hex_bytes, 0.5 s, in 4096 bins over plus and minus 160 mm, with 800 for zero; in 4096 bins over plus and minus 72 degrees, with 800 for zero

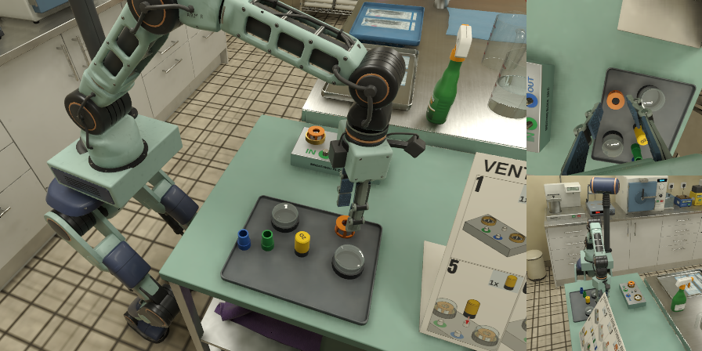R 151 527 451, 0 100 0, 11 0 -99, 52. Base. Camera 1452, -2 69 72, 100 3 0

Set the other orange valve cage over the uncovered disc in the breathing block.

7FE8098168008008009EC800800800
